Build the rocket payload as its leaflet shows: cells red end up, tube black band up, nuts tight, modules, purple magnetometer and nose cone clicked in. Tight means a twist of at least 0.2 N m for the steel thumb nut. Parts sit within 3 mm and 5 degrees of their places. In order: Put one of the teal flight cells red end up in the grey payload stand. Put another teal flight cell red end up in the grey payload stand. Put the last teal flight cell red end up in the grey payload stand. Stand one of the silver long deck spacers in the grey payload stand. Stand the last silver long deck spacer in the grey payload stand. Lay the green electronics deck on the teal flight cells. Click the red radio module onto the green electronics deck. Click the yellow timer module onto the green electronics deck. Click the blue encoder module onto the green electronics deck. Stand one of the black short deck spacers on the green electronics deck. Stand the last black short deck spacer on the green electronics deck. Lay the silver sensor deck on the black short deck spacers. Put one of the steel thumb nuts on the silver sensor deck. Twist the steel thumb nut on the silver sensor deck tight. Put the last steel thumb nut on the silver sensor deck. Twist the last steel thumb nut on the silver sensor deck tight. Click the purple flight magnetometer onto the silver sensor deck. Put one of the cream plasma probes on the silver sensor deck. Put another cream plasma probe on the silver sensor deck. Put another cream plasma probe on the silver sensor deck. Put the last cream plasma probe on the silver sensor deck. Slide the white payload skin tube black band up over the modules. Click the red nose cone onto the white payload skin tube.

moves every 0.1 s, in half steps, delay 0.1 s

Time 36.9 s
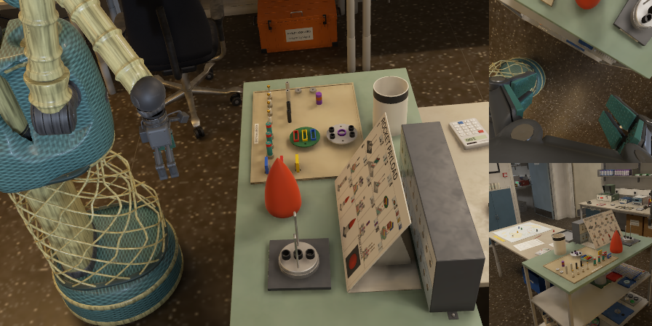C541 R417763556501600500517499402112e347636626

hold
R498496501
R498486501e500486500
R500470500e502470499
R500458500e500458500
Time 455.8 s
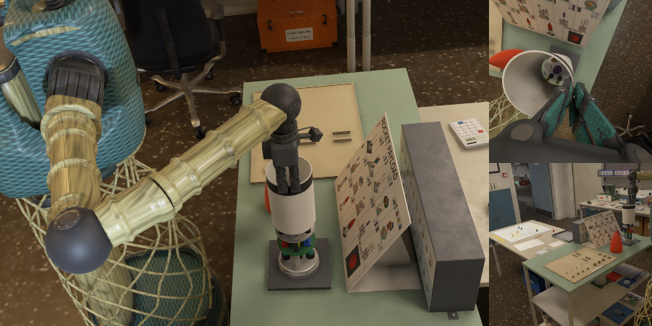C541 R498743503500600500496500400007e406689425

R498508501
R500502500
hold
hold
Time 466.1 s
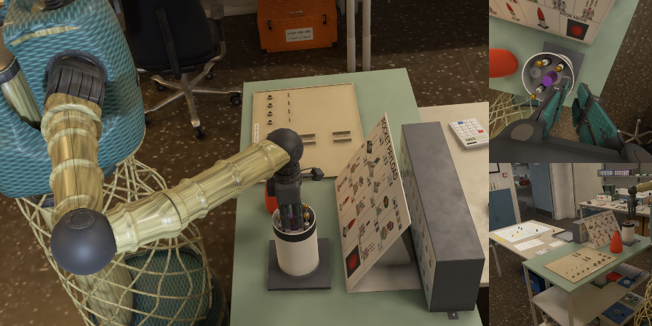C541 R498771503500600501495501400019e408691426

hold
hold
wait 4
R498486504500500500540
R497472510500500500540
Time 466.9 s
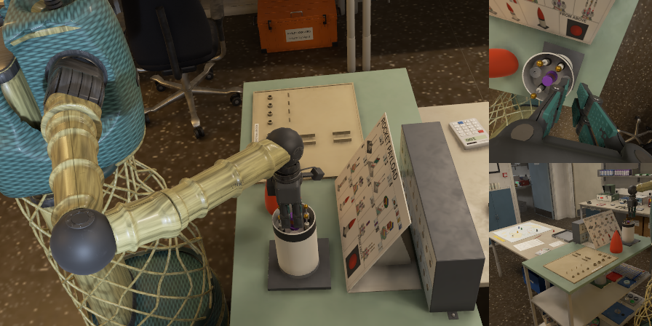C541 R498770503500600501495501400019e408691426

R496460534500500500540e515476506
R493456559500500500540e536450517
R490464584498500501540e559426530
R488474601500500500528
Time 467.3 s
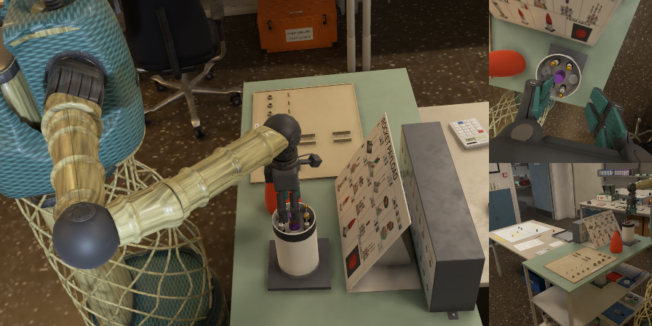C541 R497762512500600501495501400076e415681429

R486486608500500500500
R486494608
R486500608e584430564
R488506604e583442569
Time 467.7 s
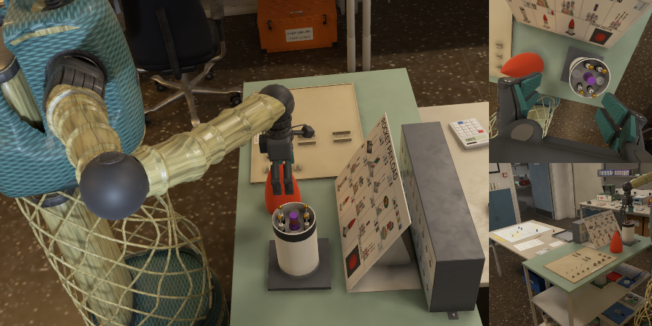C541 R494760535500600499495499400101e433662442

R487512602e584450574
R488514604e586458583
R486520605e585466585
R488530601e583480585
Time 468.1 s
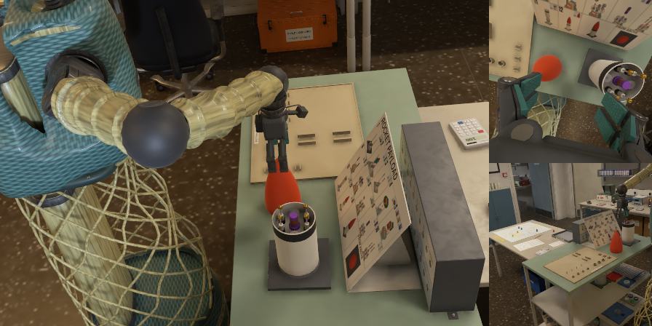C541 R491763557500600499495499400101e452652460

R491536581502500499500e572490578
R493538562e557500562
R494532538
R498524520
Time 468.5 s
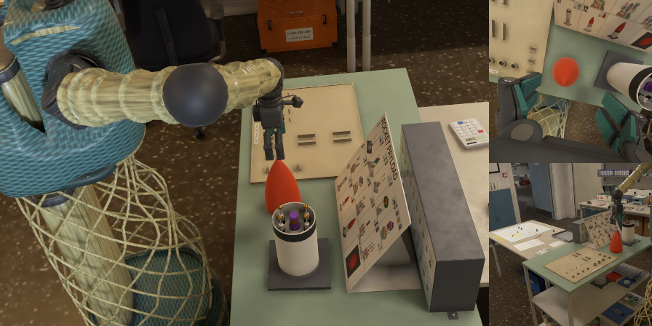C541 R489770574500600499495499400101e465651474

R499514506
R500508500
R500504500
hold
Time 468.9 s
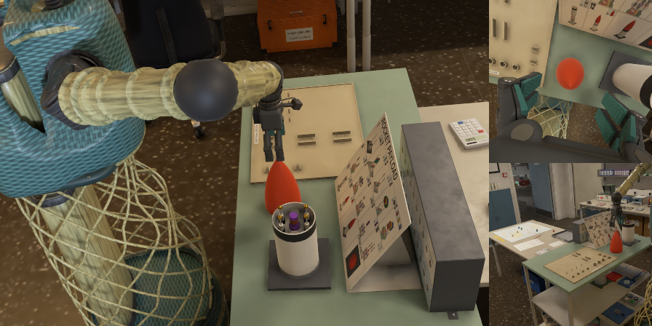C541 R489773575500600500495500400101e467652475

hold
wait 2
R500500500
R500502500
hold
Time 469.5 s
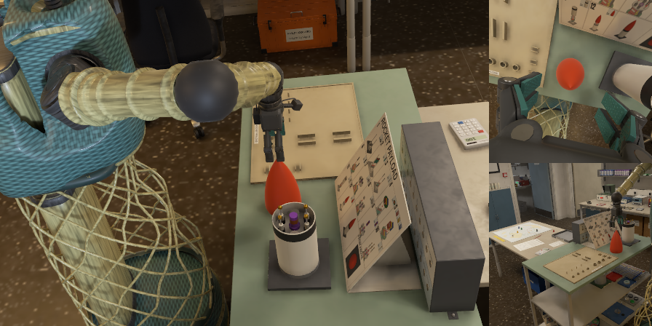C541 R489774575500600500495500400101e467652475

R500500500
hold
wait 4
R498510501
R500524503
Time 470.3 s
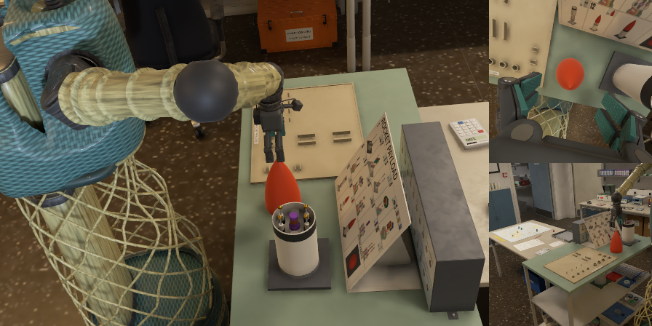C541 R489774575500600500495500400101e467652476

R500548503e521528511
R500570503e531538519
R498584501e534544524
R500584500e533546522
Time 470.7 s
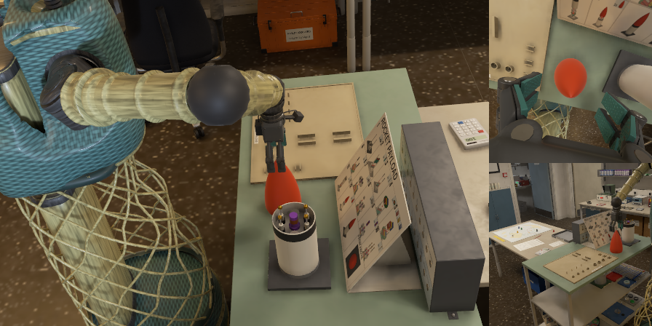C541 R489788575500600500495500400101e473659480

R498570501e526540517
R497552500e520532515
R497534500
R500520500
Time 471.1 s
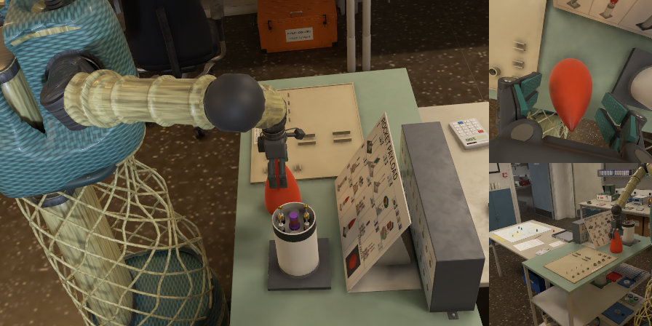C541 R489801575500600500495500400101e478666483

R501512502
R501506502
R500502500
hold
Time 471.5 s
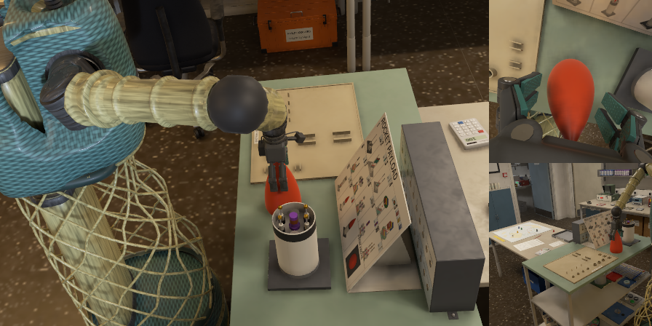C541 R489803575500600500495500400101e479667484

hold
hold
R500500503500500500460
R500500503500500500460
R498500501500500500460
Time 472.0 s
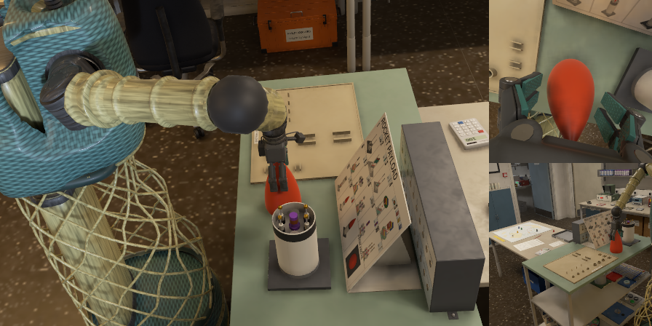C541 R489803575500600500495500400081e479667484

R500498500500500500460
R500502500500500500490
R500500500500500500490
R500500500500500500490
hold
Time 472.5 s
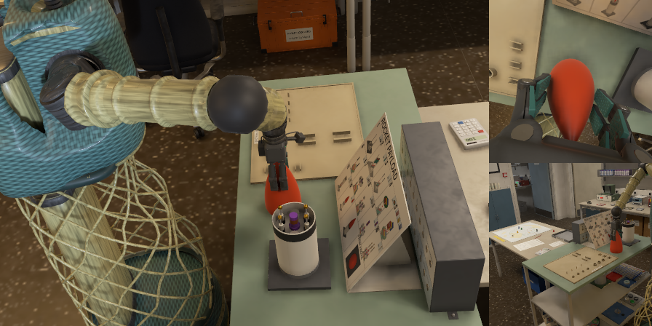C541 R489803575500600500495500400077e479667484

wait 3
R498486501
R498468501
R500438500e475468479
R500412497e463456466
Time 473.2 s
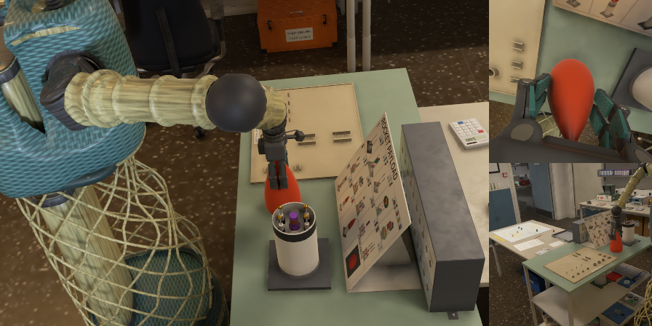C541 R489798575500600500495500400077e476663481

R501396489e453448463
R502394480e445448457
R505394473e439456452
R505396465e433464444
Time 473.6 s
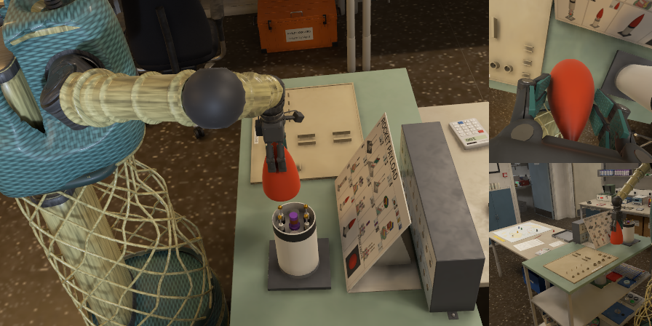C541 R490777572500600500495500400077e464653471

R507400454e426472439
R508406445e423484436
R509412437e421498432
R511420430e421510432
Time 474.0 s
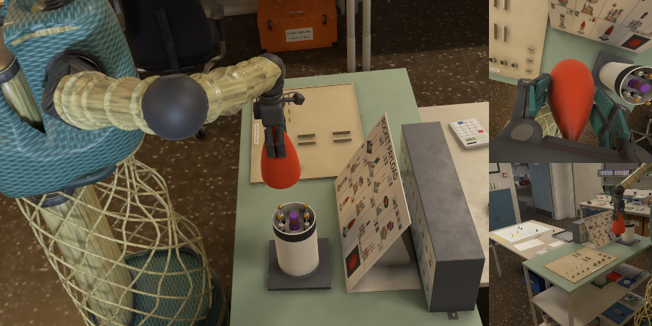C541 R491756561500600500495501400077e447650457

R512428422e421520432
R514436415e422532434
R515446409
R515458404
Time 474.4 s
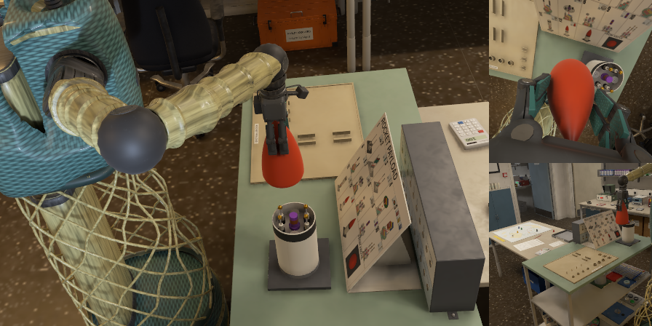C541 R494741544500600501495501400077e430657442

R515472399
R515486399498500501500e437574450
R514510415
R512534437
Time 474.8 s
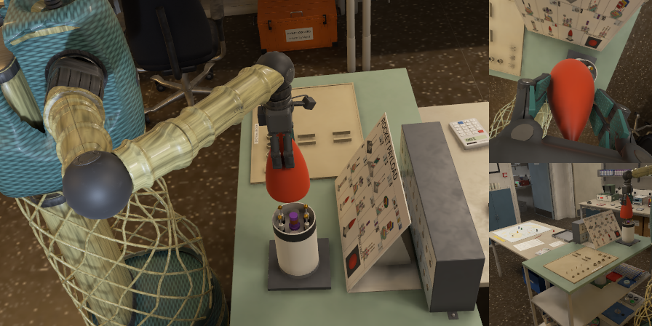C541 R497737522500600501495501400077e416672431

R505550468
R501554492
R498542504
R498526504
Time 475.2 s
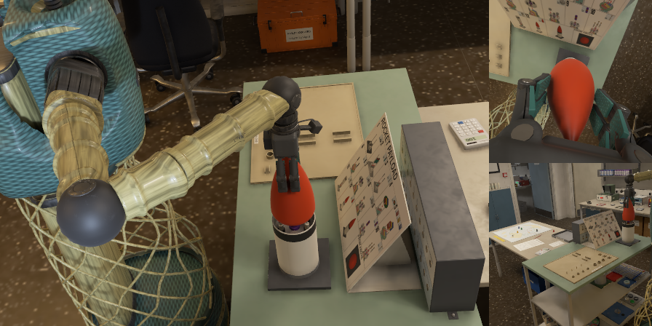C541 R498748515500600500495500400077e415676430

R498512504
R498506501
hold
hold
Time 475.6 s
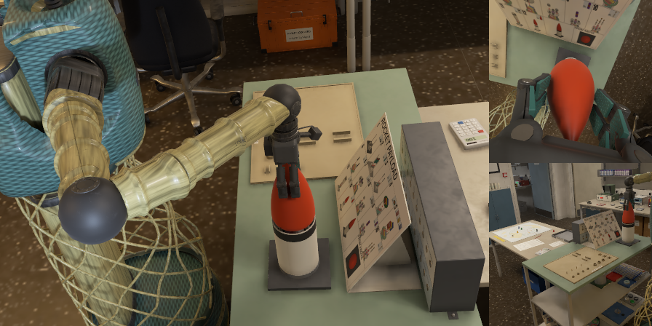C541 R498751516500600500495500400077e415677430

hold
hold
hold
hold
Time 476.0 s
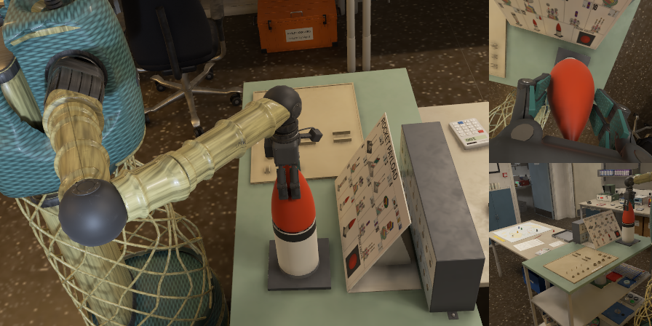C541 R498751516500600500495500400077e415677430

hold
R500496503
R498496504
hold
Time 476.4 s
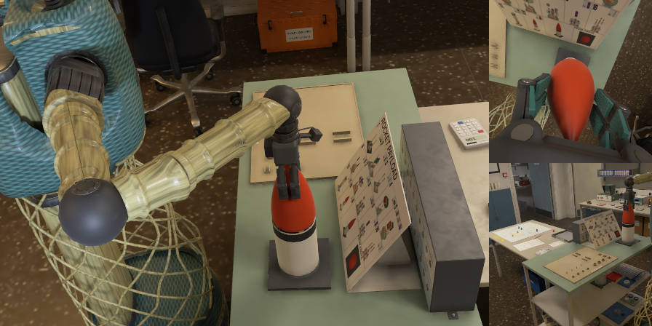C541 R498751516500600500495500400077e416676430

hold
hold
hold
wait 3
R497500502
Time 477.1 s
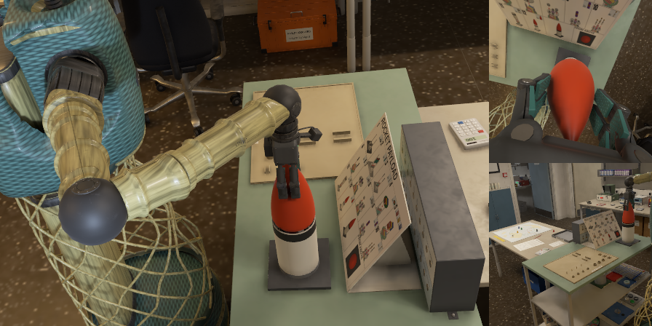C541 R498751516500600500495500400077e415676430

R497502502
R498506501
R498506501
R498508501
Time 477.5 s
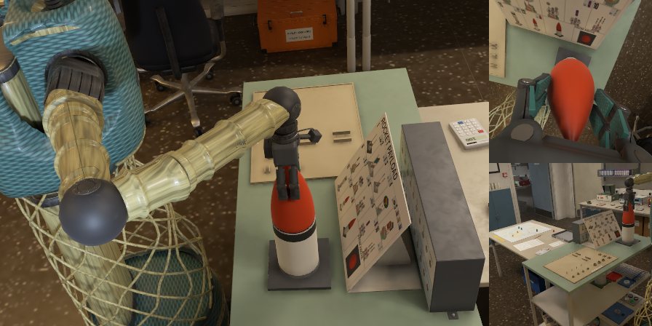C541 R498753516500600500495500400077e416677430

R498508501
R498506501
R500506503
R500508503
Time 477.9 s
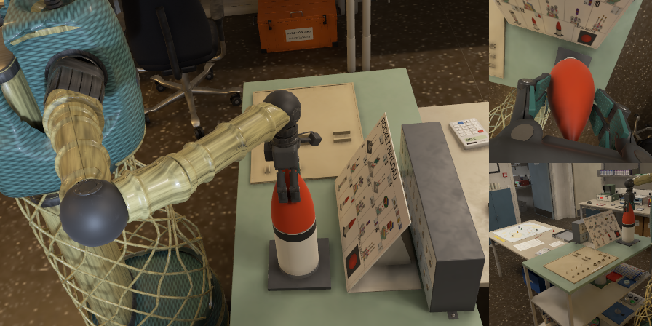C541 R498755516500600500495500400077e416677430

R498506501
R498510501
R500514500
R500518500
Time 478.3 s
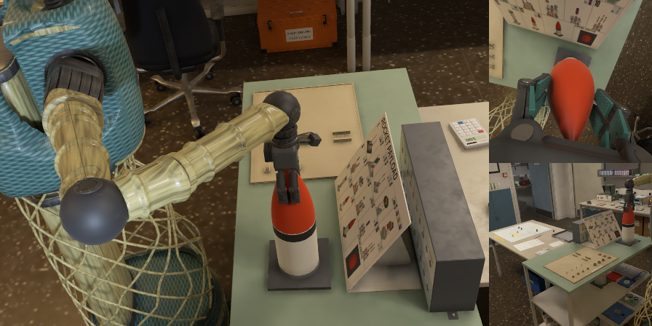C541 R498756516500600500495500400077e416677430

R500522500
R500526500
R500528500
hold
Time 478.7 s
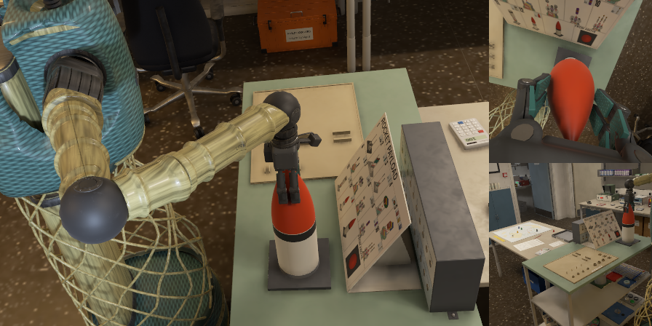C541 R498756516500600500495500400077e417676430

hold
R500514500500500500523
R500502500e499512498
R500492500e495508497
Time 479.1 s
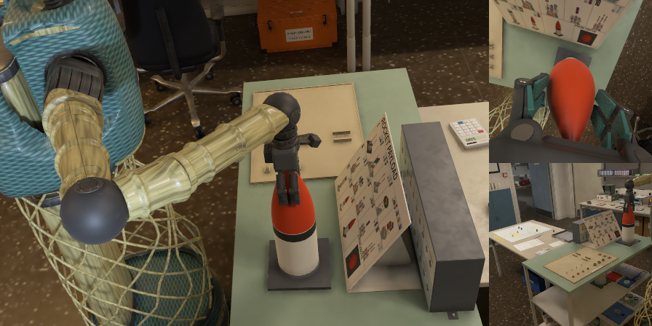C541 R498757516500600500495500400099e416678430

hold
hold
hold
hold
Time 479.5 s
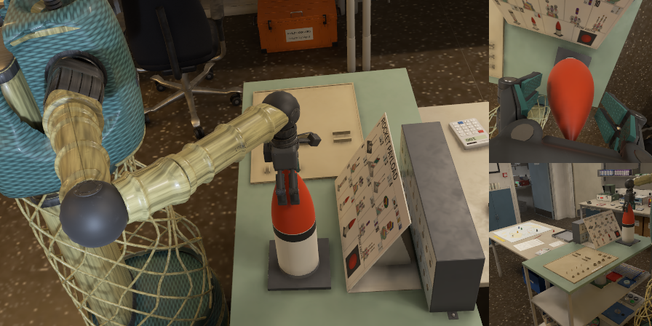C541 R498755516501600500495500400100e416678430

hold
hold
hold
hold
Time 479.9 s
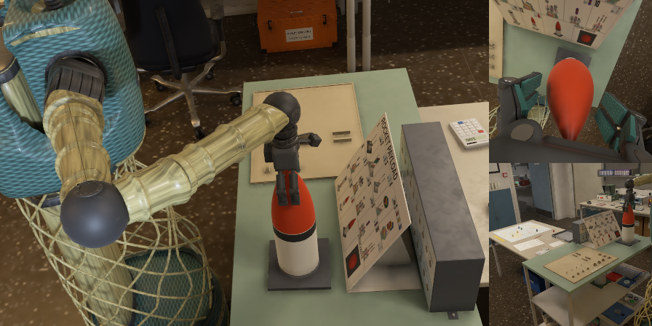C541 R498756516500600500495500400100e416678430

R501488502500500500512
R500472500
R498448501
R497426502
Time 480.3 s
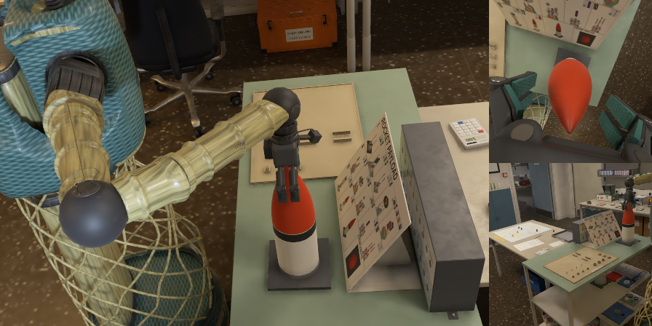C541 R498747516501600500495500400112e415677430

R500410503
R501404502
R501408502e499476506
R501418502e502478506
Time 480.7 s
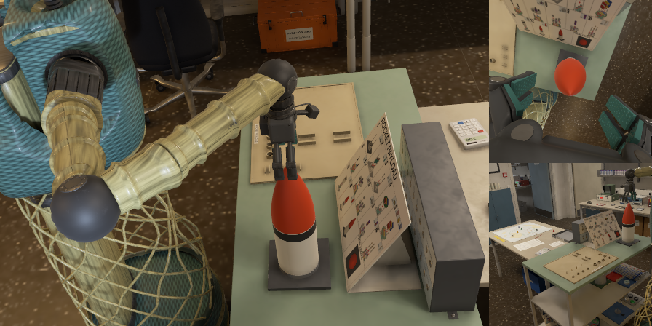C541 R498730516501600500495500400112e413673430

R500440503
R500462503
R500482500
hold
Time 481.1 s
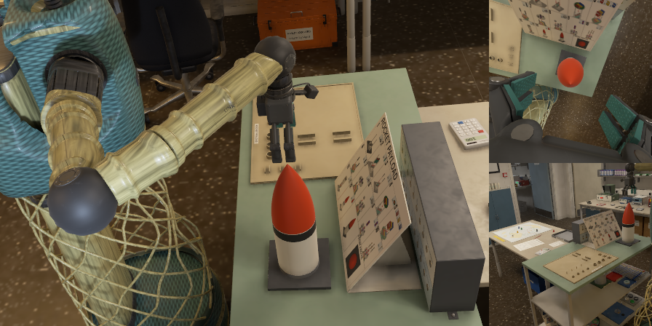C541 R498720516501600500495500400112e413670431

hold
hold
hold
hold
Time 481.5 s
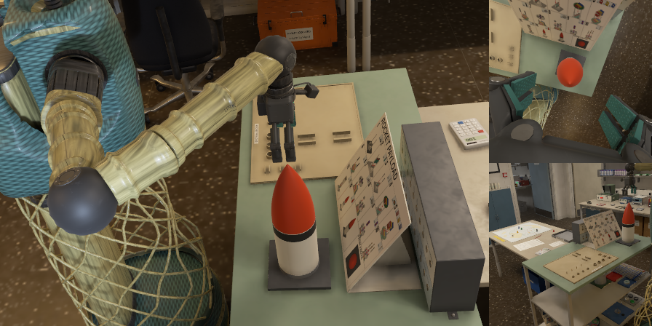C541 R498721516500600500495500400112e413670431

hold
R500500503
hold
hold
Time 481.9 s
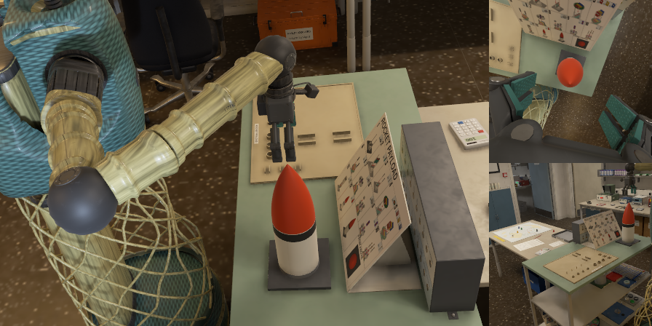C541 R498721516500600500495500400112e413670431

hold
hold
hold
hold
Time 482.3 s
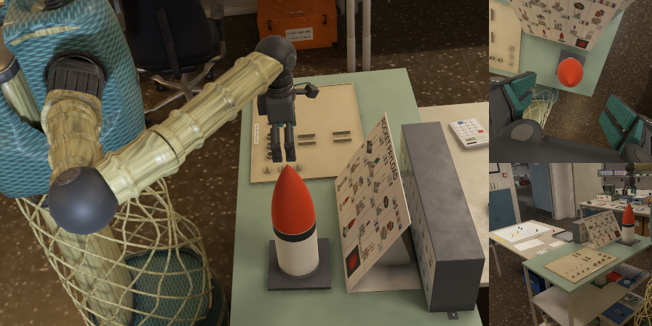C541 R498721516500600500495500400112e413670431

done
